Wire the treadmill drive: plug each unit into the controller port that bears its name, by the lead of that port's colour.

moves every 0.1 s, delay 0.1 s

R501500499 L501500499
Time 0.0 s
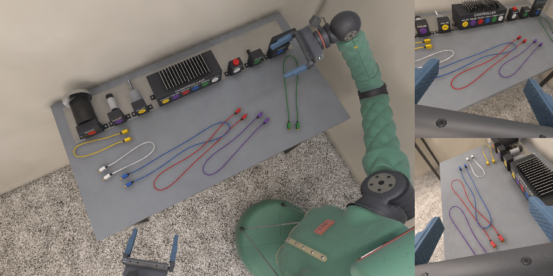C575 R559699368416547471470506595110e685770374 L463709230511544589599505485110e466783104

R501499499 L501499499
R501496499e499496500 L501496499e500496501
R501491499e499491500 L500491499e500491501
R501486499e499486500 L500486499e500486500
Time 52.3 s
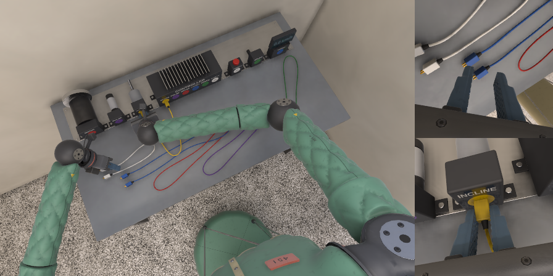C575 R428780350470572562590500544017e569724329 L409764287538592492590461482028e375719166

R503500499
R503499497
hold
hold
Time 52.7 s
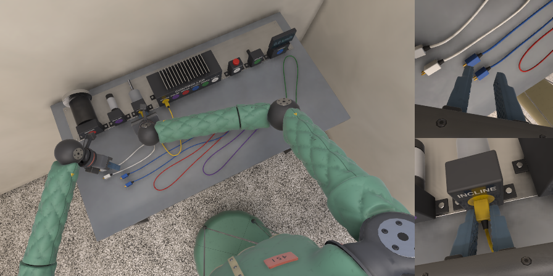C575 R428780350469572563590500544017e570724329 L408764287538592492590461482028e375719166

R503499498500500500514
hold
hold
hold
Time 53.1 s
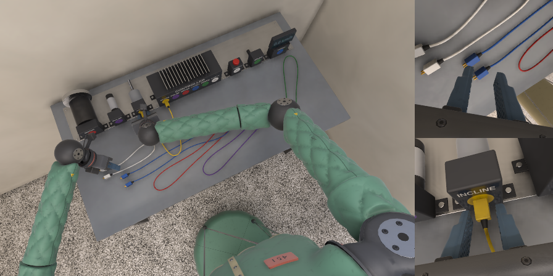C575 R429780349469572563590500544031e570724329 L409764287538592492590461482028e375719166

R501500499
R502497496
R505491491 L502500500500501501500
R511484485 L508500503
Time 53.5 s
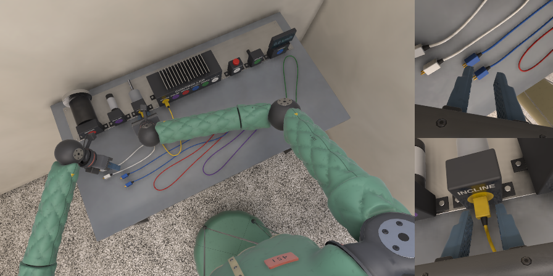C575 R430779348469572563590500544031e571724330 L409764287538592492590461481028e375719166

R517479480500500501500 L517501507501502501500
R527480477499500503500 L530503514501504502500
R537484477498500504500 L541504520501506504500
R546487478497500505500 L549504524501507505500
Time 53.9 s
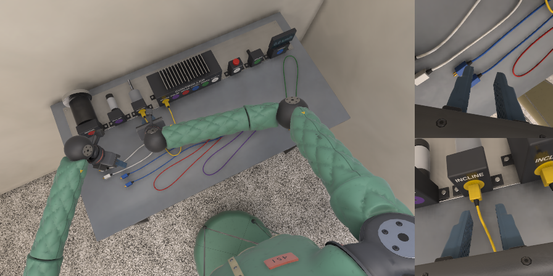C575 R440771339467571562590503544031e582724331 L419765293535593491590464476028e378723175

R549489479497501506500 L551504525501507505500e521520540
R551490479497500506500 L551504525502507504500
R552490478497500506500 L552505526502507504500
R552489479497500506500 L551504526502506504500
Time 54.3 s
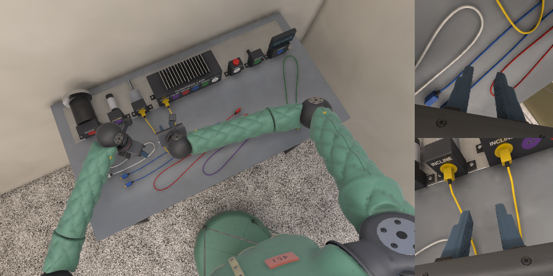C575 R461766331461571558589513544031e604725331 L439767304528596490589471466028e386730191

R551490479497500506500 L551504525502507504500
R551490479497500506500 L551504525502507504500e528513543
R552491478497500506500 L552505526502507504500e531512544
R551491478497500506500 L551505526502507504500e531509543
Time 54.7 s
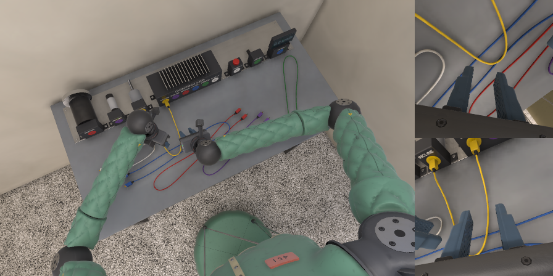C575 R482762323455570555588523543031e627723328 L460769316521597489587476457028e396735209

R551490478497500506500 L550504526503507504500e530506542
R551490478497500506500 L551504525503507504500e532505541
R550489479497500506500 L551504525503507504500
R548490480497500505500 L551505525503507504500
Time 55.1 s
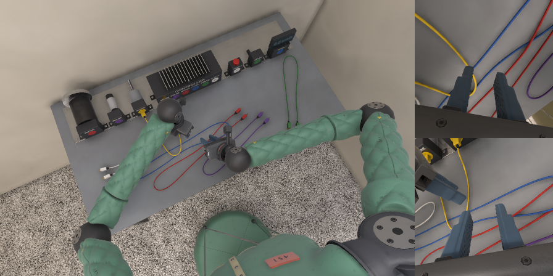C575 R504757315449569552585532541031e652716322 L481771327514599491584483448028e409737226

R544492481498500505500 L550505526503507503500
R533493485498500504500 L550504526503507503500e537500538
R521496489 L550503526503507503500e539499537
R510498494499500501500 L551505525503507503500e540497536
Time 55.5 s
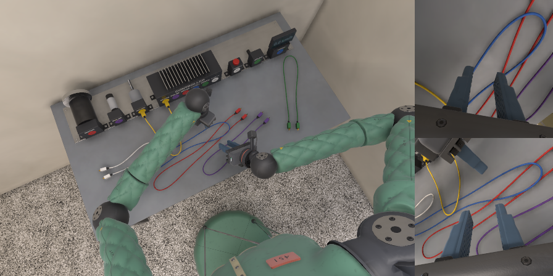C575 R518754309445567550583538540031e668708316 L502773339508599493578489439028e423737243

L549504525504506503500e539493535
L549504525504507503500e541492533
L551504526504507503500e544491533
L549504525504507503500e543490532
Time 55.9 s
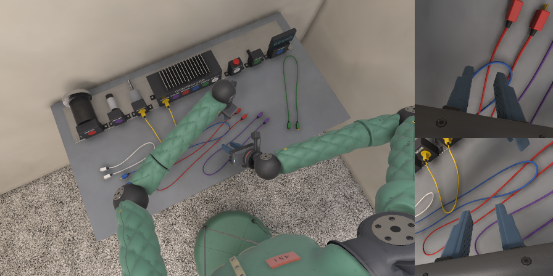C575 R519754309445567550583539540031e669707316 L522775351503600497572495431028e440734257

L544503522503506503500e539490527
L533502516503504502500
L521500511502503501500
L510501504
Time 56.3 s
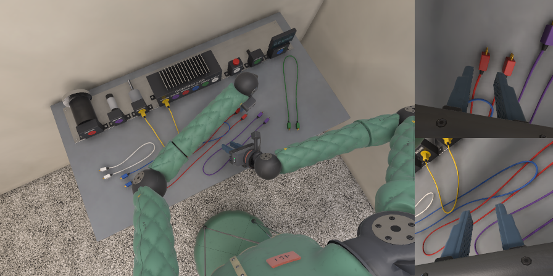C575 R519754309445567550583539540031e669707316 L536776359500600500568500426028e452730266

hold
hold
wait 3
R499501498 L498499498
R498501498 L497499498
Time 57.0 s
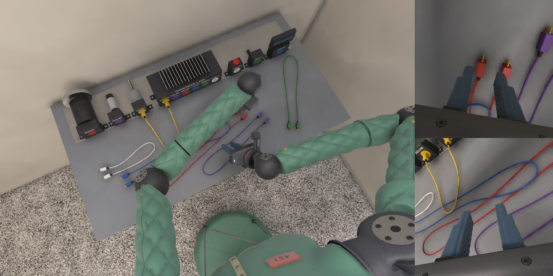C575 R519754309445567550583538540031e669708316 L537776359500600500567500426028e453730267

hold
hold
hold
L500508500501499500500
L500516500
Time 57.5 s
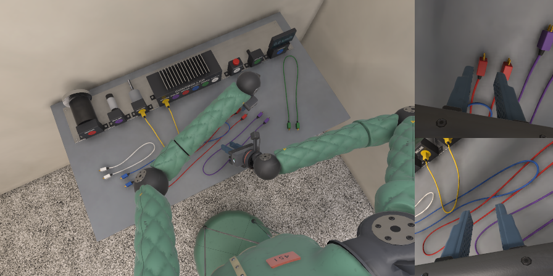C575 R519754309445567550583538540031e669708316 L537776359500600500567500426028e453730266

L500525500500498500500
L501526501
L500523500500499499500
L500515499e506506496
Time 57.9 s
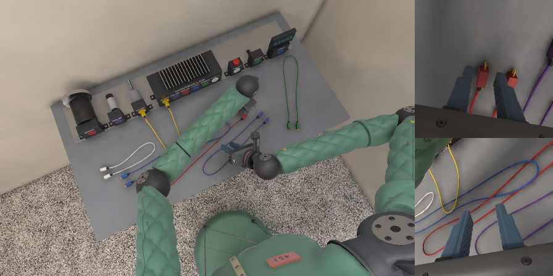C575 R519754309445567550583538540031e669708316 L537786360500600500569500428028e455732265

L499508498
hold
hold
L500499499500500500472
